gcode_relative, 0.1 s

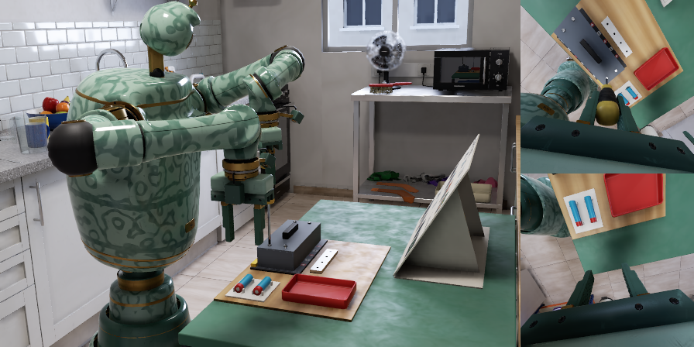R 417 -338 177, 0 1 -100, 99 -11 0, 50. L 394 -80 226, 4 0 -100, 50 -86 2, 29. Base. Camera 768 -1375 568, -28 93 -24, 96 28 -3

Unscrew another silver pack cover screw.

T2 G91 G1 X0.3 Y0.3 Z0.0 A0.3 B0.0 C13.0 S19.0
